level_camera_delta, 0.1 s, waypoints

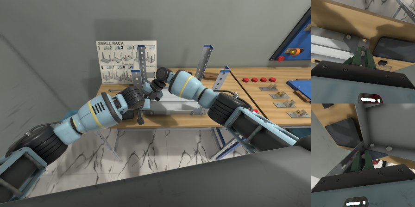R -75 496 430, -58 78 -24, 80 60 0, 12. L -81 501 396, 2 90 44, -100 2 0, 12. Base. Head -10 49. Camera 576, 0 75 66, 100 0 0

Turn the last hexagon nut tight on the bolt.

R499499500499501501488 L501500499500501535488 B501500500 E499500
